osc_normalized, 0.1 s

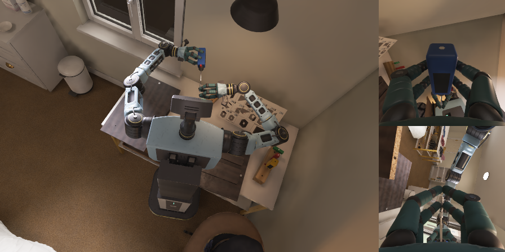R 362 -42 1319, -18 96 -23, -17 20 97, 0, tips 18 -6 131, 19 8 131, -19 9 131, -19 -10 131. L 572 -6 1346, -18 -97 16, -16 19 97, 34, tips 19 25 131, 19 -26 130, -19 -26 130, -19 24 131. Base. Camera -350 6 2448, 41 -1 -91, 15 -98 8

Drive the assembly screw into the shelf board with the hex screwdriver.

[0.007, -0.002, 0.046, -0.009, 0.108, -0.002, 1.00, 0.000, 0.000, 0.000, 0.000, 0.000, 0.000, 0.000, 0.000, 0.000, 0.000, 0.000, 0.000, 0.001, 0.000, -0.050, -0.008, 0.107, 0.001, 0.65, 0.000, 0.000, 0.000, 0.000, 0.000, 0.000, 0.000, 0.000, 0.000, 0.000, 0.000, 0.000, 0.000, 0.000, 0.000]
